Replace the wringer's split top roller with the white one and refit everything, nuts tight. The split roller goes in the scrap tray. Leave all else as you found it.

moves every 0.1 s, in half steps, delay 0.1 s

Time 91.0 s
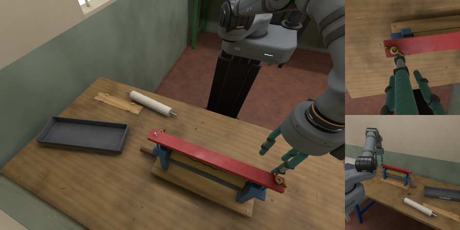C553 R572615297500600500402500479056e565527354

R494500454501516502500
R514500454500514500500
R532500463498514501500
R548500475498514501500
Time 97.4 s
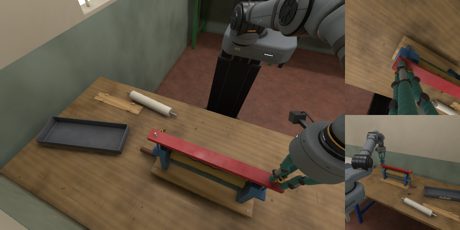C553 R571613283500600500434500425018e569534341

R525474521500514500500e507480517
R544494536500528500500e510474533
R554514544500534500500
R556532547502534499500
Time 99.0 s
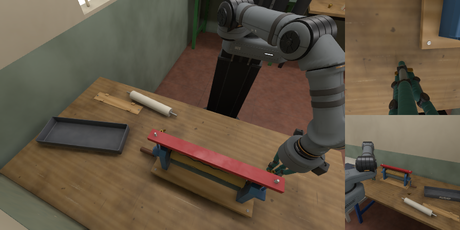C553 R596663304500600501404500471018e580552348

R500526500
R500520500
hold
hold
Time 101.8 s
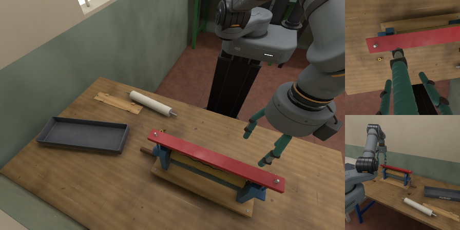C553 R560606304500600500402500480085e559520361

R394484501500508500500
R399486501501508502500
R408486501501508502500
R432488499
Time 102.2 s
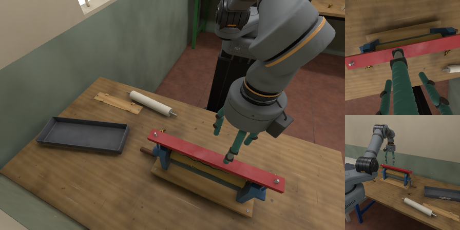C553 R537603304500600500401500486085e547521362

R454492499501504502500
R479498499
R496500500
R500500500498500501500
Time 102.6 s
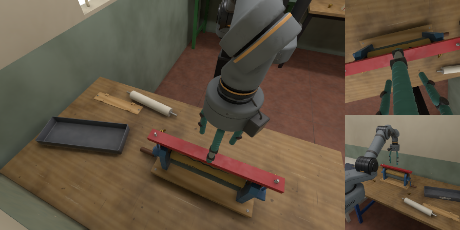C553 R529602304500600501401500489085e542522360

hold
hold
R502514499500500500493
R502530499
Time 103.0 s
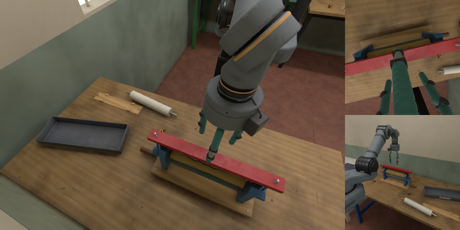C553 R529602304500600500401500489085e542522361

R500546500
R498556501e492524497
R501554502e492528497
R500544500
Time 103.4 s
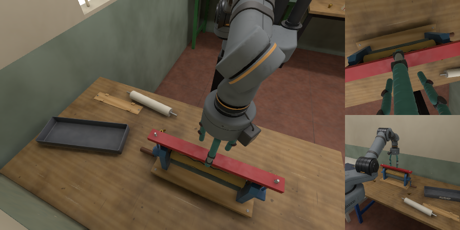C553 R529613304500600500401500489078e541526360

R500532500
R502522499500500500460
R500512500500500500460
R500506500500500500460
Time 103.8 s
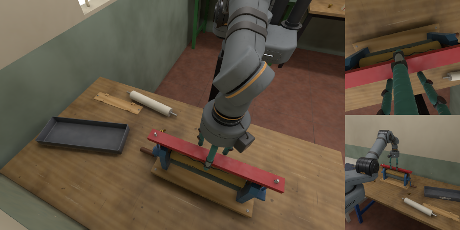C553 R529619304500600500401500489074e541529359

R500502500500500500460
R500500500500500500460
R500500500500500500490
R500500500500500500490
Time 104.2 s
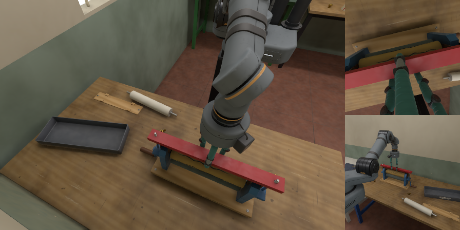C553 R529620304500600500401500489058e540530359

R500500500500500500490
hold
hold
R500486500
R500472500
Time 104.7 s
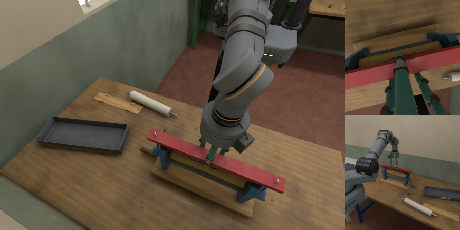C553 R529619304500600501401500489057e540530359

R500464500
R502460504
R511462517
R522470534
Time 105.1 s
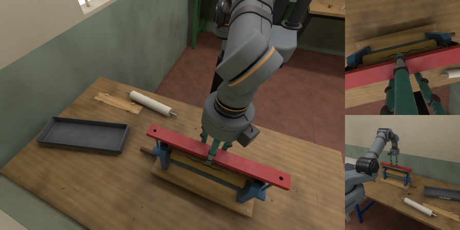C553 R529611304500600500401500489057e541526361

R537492557
R548516574
R552532581
R552542579501500497500
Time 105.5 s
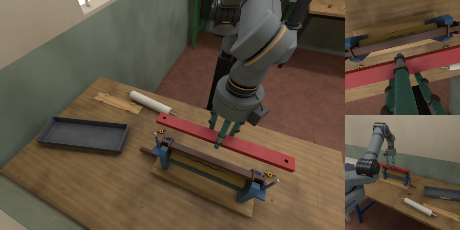C553 R538612318499600500401499489057e544518371

R550550573
R544558567
R539568561e514516518
R534576552
